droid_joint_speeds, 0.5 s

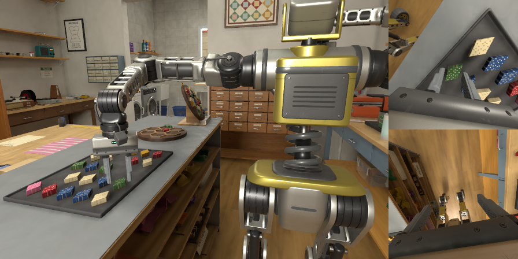R joints 128 28 -101 98 -56 94 -113, 394 -89 295, 0 0 -100, 0 -100 0, 110. L joints 138 86 59 106 91 74 18, -227 480 33, 1 0 -100, -50 86 0, 41. Torso joints 418. Base. Camera -755 106 313, 93 28 -24, 29 -96 -1

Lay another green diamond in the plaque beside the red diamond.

[0.00, 0.00, 0.00, 0.00, 0.00, 0.00, 0.00, 0.00, 0.01, 0.01, 0.02, -0.01, 0.01, -0.03, 0.00, 0.69, 0.000, 0.000, 0.000, 0.000]
